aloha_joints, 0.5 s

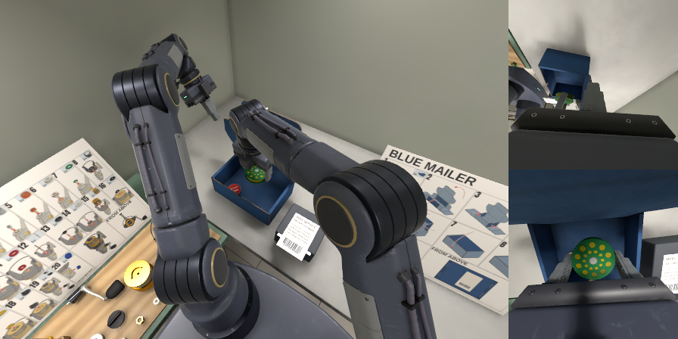R joints -61 65 -5 59 -14 71 66, 386 262 131, 14 -1 -99, -5 -100 1, 73. L joints 33 35 -11 52 17 99 54, 469 479 188, 4 -53 -85, 100 9 -1, 0. Torso joints 441. Base. Head 33 52. Camera 36 44 667, 52 33 -79, 54 -84 0
[0.571, 0.618, -0.198, 0.907, 0.301, 1.731, 0.948, 0.00, -1.071, 1.128, -0.095, 1.027, -0.238, 1.233, 1.154, 0.66, 0.441, 0.000, 0.000, 0.000, 0.574, 0.907]

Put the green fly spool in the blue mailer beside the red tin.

[0.570, 0.618, -0.198, 0.908, 0.301, 1.732, 0.949, 0.00, -1.080, 1.314, -0.086, 0.697, -0.225, 1.370, 1.146, 0.62, 0.441, 0.000, 0.000, 0.000, 0.574, 0.906]
